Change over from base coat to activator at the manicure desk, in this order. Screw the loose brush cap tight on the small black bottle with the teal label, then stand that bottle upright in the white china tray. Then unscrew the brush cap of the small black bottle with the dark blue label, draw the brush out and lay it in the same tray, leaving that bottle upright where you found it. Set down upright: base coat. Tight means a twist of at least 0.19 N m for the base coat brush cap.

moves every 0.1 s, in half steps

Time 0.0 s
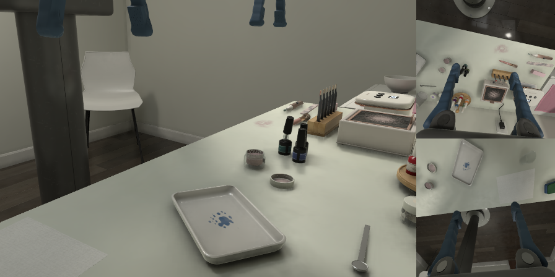C518 R465502363500600500445500417124e386462352 L535497471500600500555500583124e519448552

R500500500500500500497 L500500500500500500485
R505504509 L502506487500496500500
R514508525497500497490 L505514466500490500460
R529518549496498495500 L511532437500482500461
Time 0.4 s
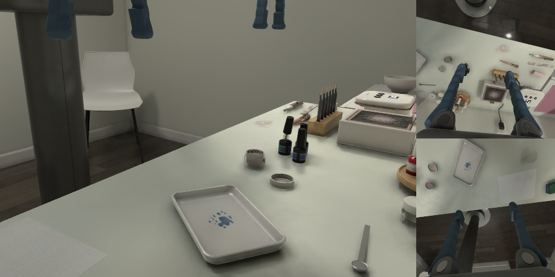C518 R466503365501600499445500417114e386462352 L536499468500600500552500585087e519448550

R545526575495498491491 L514552413500474500460
R559536598494498490500e557536522 L517574398500468500475
R566542612492498488490e567546531 L517594392499466498472
R571550621491498484500e574554539 L517608392499468498500
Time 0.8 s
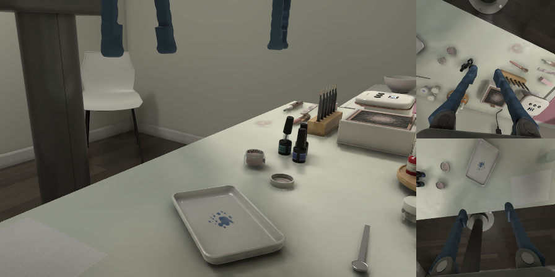C518 R476509381506600495446499416095e395467356 L538511452499600500537500593039e518453534

R572552625487498479490e574560545 L516620396499468498500
R572556625486498475500e570568553 L515620405499472498500
R574558624483498472489e570572561 L513614417497474497500
R575562623482496468500e563580569 L512596434497480497500
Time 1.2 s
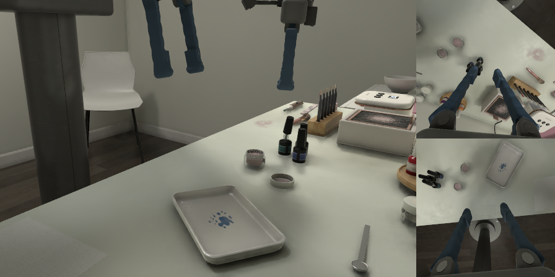C518 R488519402520597487446499416074e408477364 L541530436499600501521500598039e512463515

R574564621480496465488e557586578 L508574451499486496500
R573564620477496459500 L506548468
R571564618475496456489 L504524483497496497500
R570564611472496450500 L503510495499498498500
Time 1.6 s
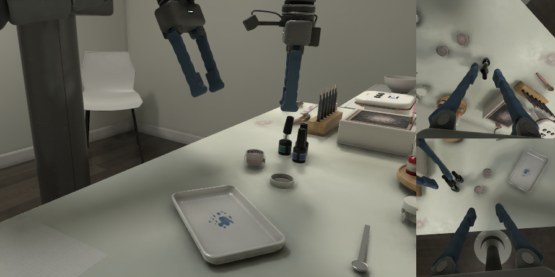C518 R500530422541588475448499415051e417491378 L542538431500600500516500599039e507467506

R567560604468496445496
R558552590466496440500e513564576
R549542577465496438500e511548565
R540530561466496440500e509534550
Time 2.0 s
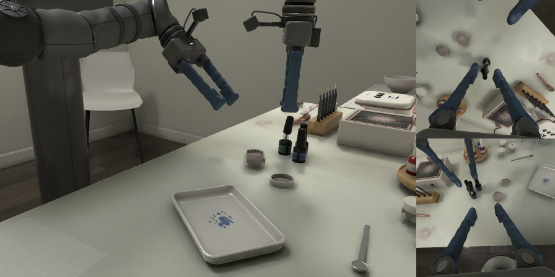C518 R510538437566563460449500414046e421503392 L542538431500600500516500599039e507467506

R529522546468494443500e507528542
R522514531474496451500e505520533
R514510522480496465500
R509506513487498476500
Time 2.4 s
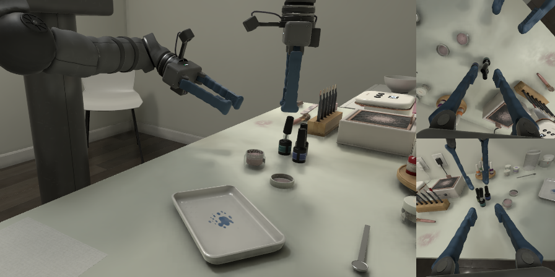C518 R514541443581538454451500413046e422507399 L542538431500600500516500599039e507467506

R505504506494498490500
hold
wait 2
L500502500
L500514500
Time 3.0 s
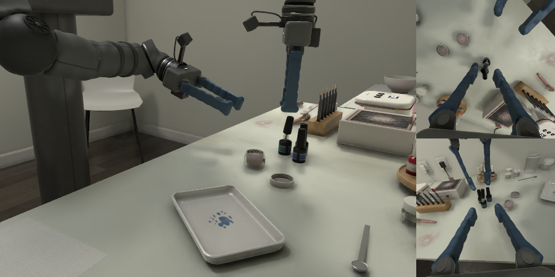C518 R514541443582534454451500413046e422508400 L542538431500600500516500599039e507467506

L500530500
L500544500
L500550500
L502548499
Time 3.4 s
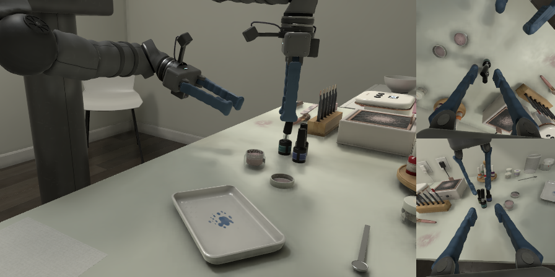C518 R514541443582535454451500413046e422508400 L542544431500600500516500599039e505470505

L500542500500500500490
L501526502
L501514504499500498481
L501504504
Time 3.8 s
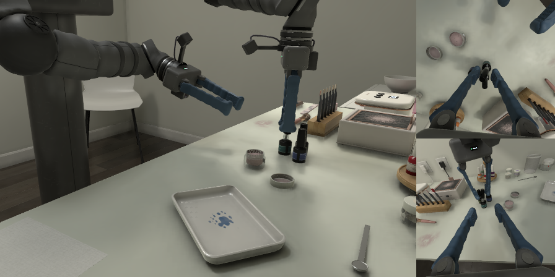C518 R514541443582535454451500413046e422508400 L542550431500600500516500599020e504472504

L501502504
L500500503
hold
hold
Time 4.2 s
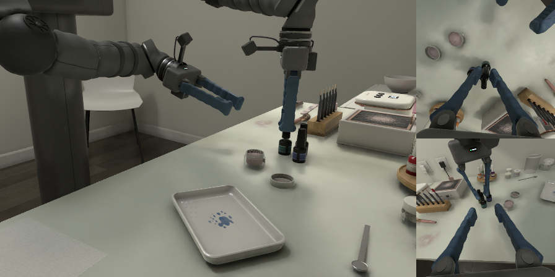C518 R514541443582535454451500413046e422508400 L542550432500600500516500599020e505473506

L501500502500500500480
hold
hold
hold
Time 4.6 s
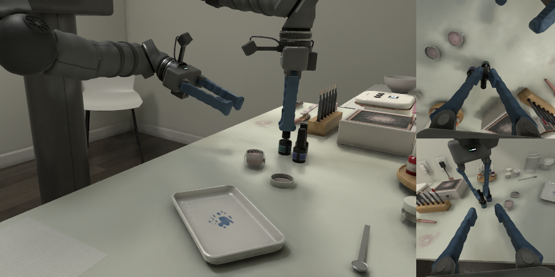C518 R514541443582535454451500413046e422508400 L542550432500600500516500599014e505473506

hold
hold
hold
hold
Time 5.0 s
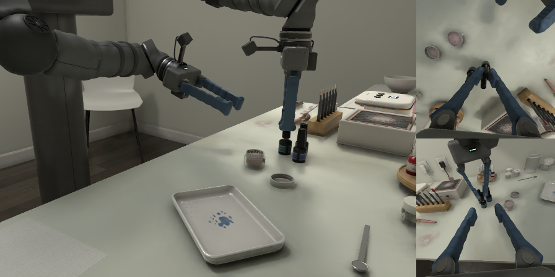C518 R514541443582535454451500413046e422508400 L542550432500600500516500599012e505473506

hold
hold
L500506500
L500512500
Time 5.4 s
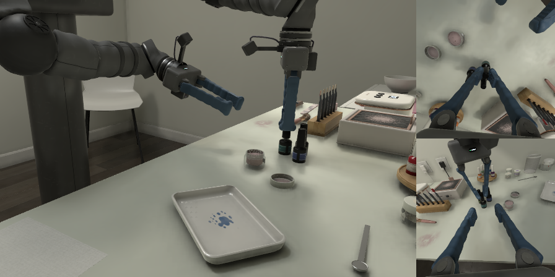C518 R514541443582535454451500413046e422508400 L542550432500600500516500599012e505473506

L500516500
R500500500 L500520500500508500500
L500520500500544500500
L498518501500584500500
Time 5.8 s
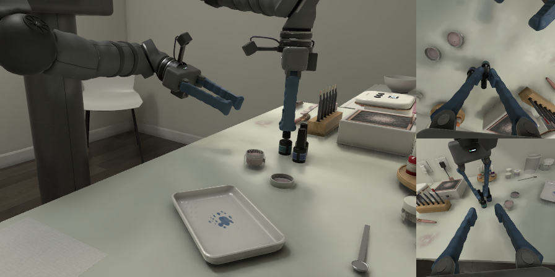C518 R514541443582534454451500413046e422508400 L542550432500600500522500597012e504473505

L498518501500612500500
L498518501500624500500
L498516501501626502500
L499516498500628500500
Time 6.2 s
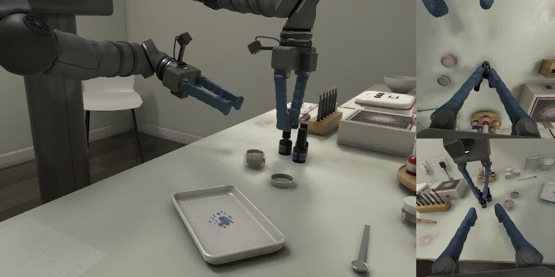C518 R514541443582534454451500413046e422508400 L542550432500600499578500563012e504474505

L499518498500628500500
L497518500500628500500
L497518500500628500500
L497518500500628500500
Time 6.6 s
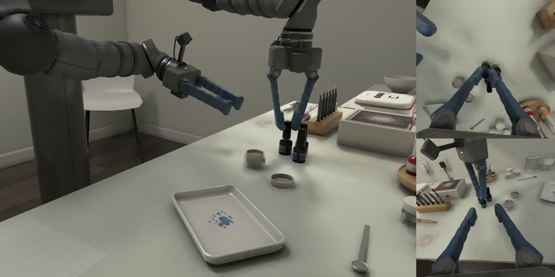C518 R514541443582534454451500413046e422508400 L542550432500600500600500495012e503476505

L497518500500628500500
L497518500500628500500
L497518500500630500500
L497518500500630500500
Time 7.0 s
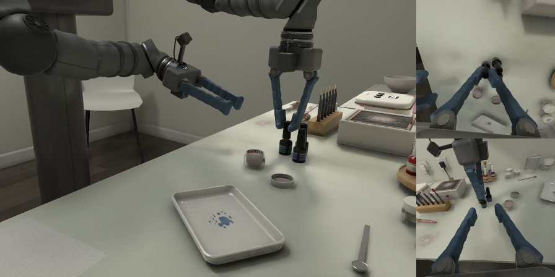C518 R514541443582534454451500413046e422508400 L542550432500600500570500429012e503476504

L497518500500628500500
L497518500500628500500
L497518500500628500500
L497518500500628500500
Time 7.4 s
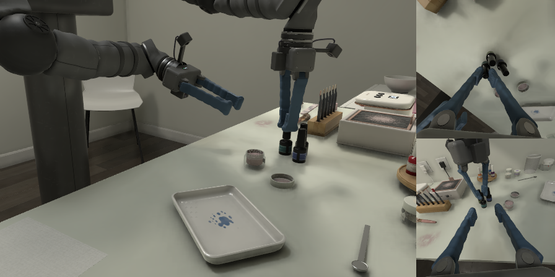C518 R514541443582534454451500413046e422508400 L542550432500600500505500400012e502477504

L497516500500628500500
L497518500500628500500
L497518500500628500500
L497518500500630500500
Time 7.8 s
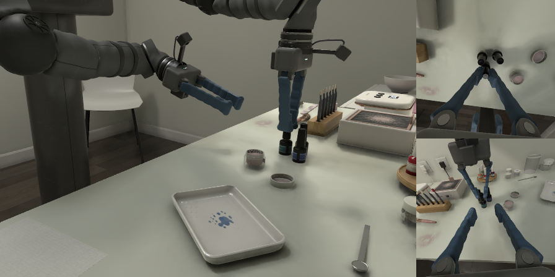C518 R514541443582534454451500413046e422508400 L542551432500600501437501423012e502478504

L497518500498630501500
L497516500498624501500
L497516500498592501500
L497516500500552500500
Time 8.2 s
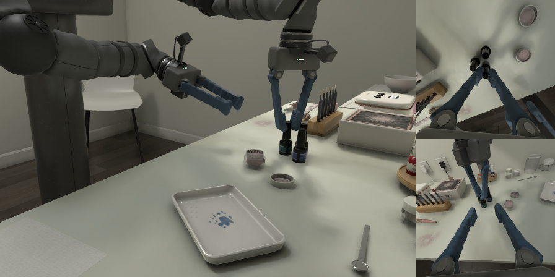C518 R514541443582534454451500413046e422508400 L542551432500600500402500481012e501479504

hold
hold
hold
hold
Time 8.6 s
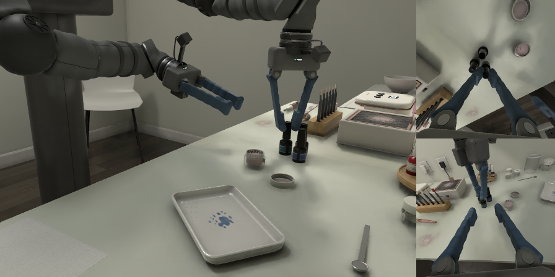C518 R514541443582534454451500413046e422508400 L542551432501600500401501490012e501479504

L498494501
L497470500498492501500
R503500497 L497430500498454501500
R505498496 L494398500498410501500e527456519
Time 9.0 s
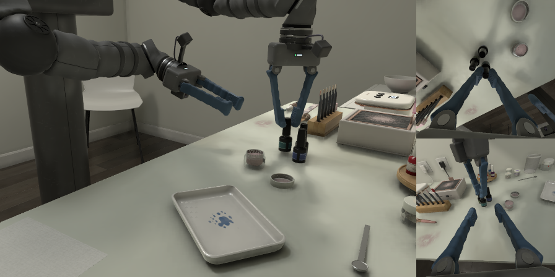C518 R514541443582535454451500413046e422508400 L542547432500600500402500483012e503478505

R507500496 L481398503501378502500
R509500495 L463414506501366502500
R509500495 L448444508501362502500
R510500494 L446472508501358502500
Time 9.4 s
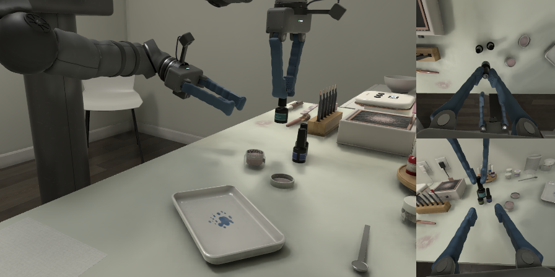C518 R516541442582534454451500413046e423507399 L537532432501600500438500422012e507472511

R513500494 L460490506500356503500
R513500494 L477500504500356503500
R515500492 L491502502498356501500
R515500492 L497500500500356500500
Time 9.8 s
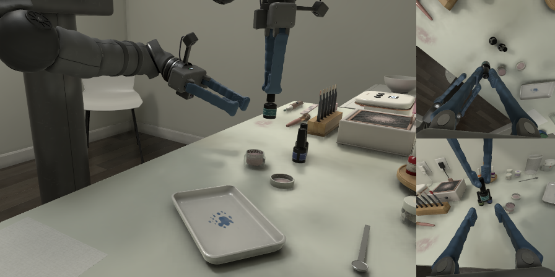C518 R518541441582535454451500413046e423506399 L532531433500600500516500401012e509470514

R518500490 L500500500500356500500
R518500490e512486495 L500500500501356502500
R518500490 L501500502500356500500
R518502490 L500498500500356500500
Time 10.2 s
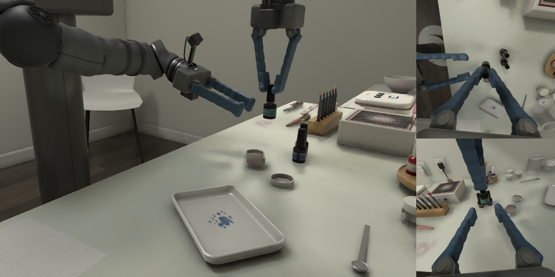C518 R521541439582534454451500413046e425504399 L532530433500600500584500445012e510466514

R518502490 L500500500500356500500
R518500490499500498500 L500500500500356500500e506468500
R516498491 L500500500498356501500
R515500492 L500498500500358500500
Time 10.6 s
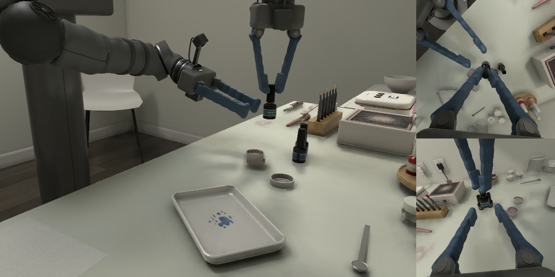C518 R524541438582534454451500413046e426503398 L532530433501600500597499525012e511461514

R515500492 L500500500498358501500
R513502494 L500500500500356500500
R510500494 L500500500500356500500
R510500494 L500498500500356500500
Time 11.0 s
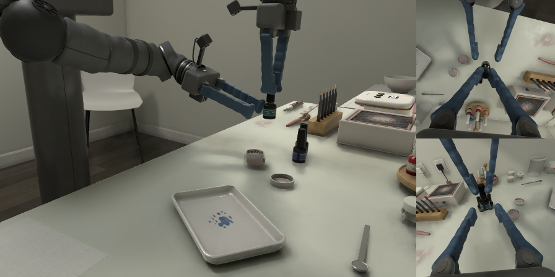C518 R526541437582534454451500413046e427502398 L532531433500600500547500588012e512457513

R509500495 L500498500500356500500
R509500495 L500500500500356500500
R507500496 L500500500500356500500
R506500495 L500500500500362500500
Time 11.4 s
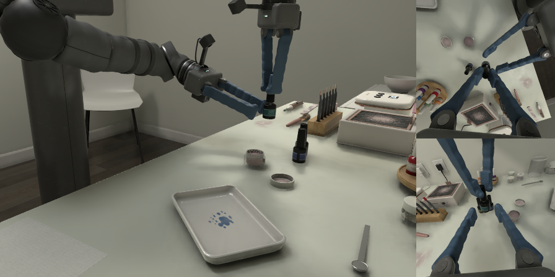C518 R527541436582534454451500413046e428501398 L532531433500600501466499594012e512452513

Re506492498 L500498500500398500500
R502500499
L500500500500478500500
hold
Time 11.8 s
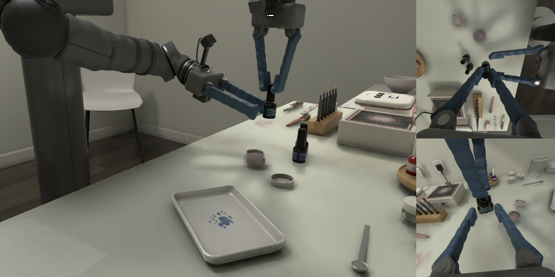C518 R528541435582534454451500413046e428500398 L532530433500600500429499570012e512450512

hold
hold
R510500494
R522500489
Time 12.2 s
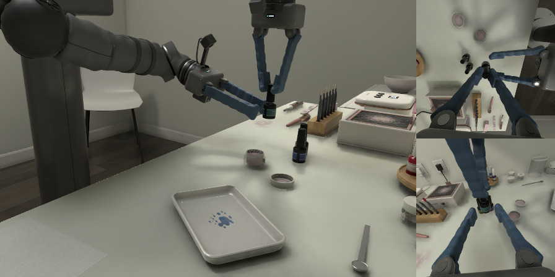C518 R528541435582534454451500413046e429500398 L532530433500600501428499569012e512450512

R528500483501500502500
R527500485
R518500490
hold
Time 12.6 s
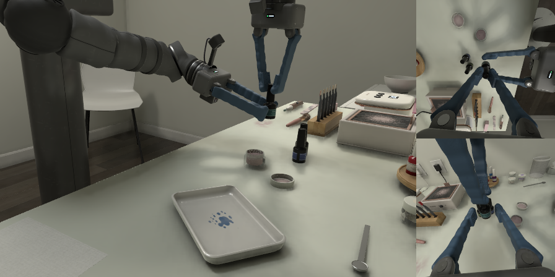C518 R532541433582534454451500413046e430498398 L532530433500600501428499570012e512450512

hold
R500500500500500500460
R500500500500500500460
R500500500500500500460
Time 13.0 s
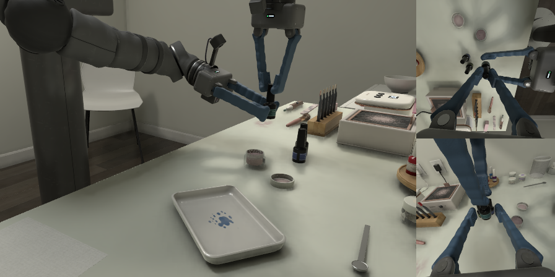C518 R533541433582534454451500413046e430498398 L532530433500600501428499570012e512450512

hold
hold
R500500500500500500469
hold
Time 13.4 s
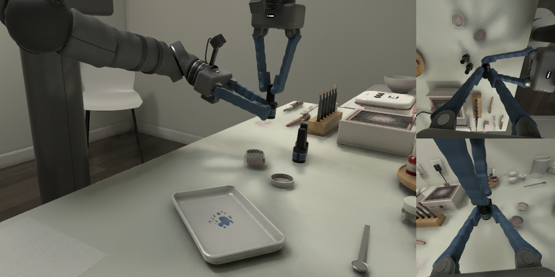C518 R533541433582535454451500413026e430498398 L532530433500600500428499570012e512450512

hold
L500500500500506500500
L500500500500544500500
L500500500500588500500
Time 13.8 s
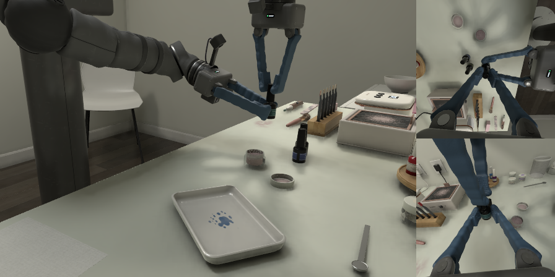C518 R533541433582534454451500413026e430498398 L532530433500600500433499574012e512450512

L500500500500622500500
L500500500500634500500e501522504
L500500500500638500500
L500500500500640500500
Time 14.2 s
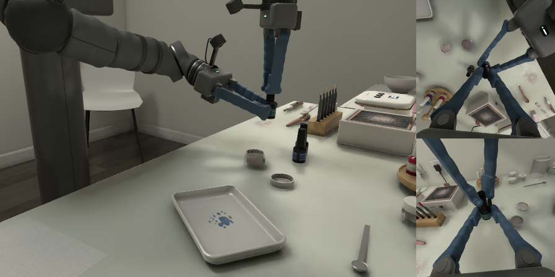C518 R533541433582534454451500413026e430498398 L532530433500600500499500600012e512454513

L500500500500640500500
L500500500502640499500
L500500500502640499500
L500500500502640499500
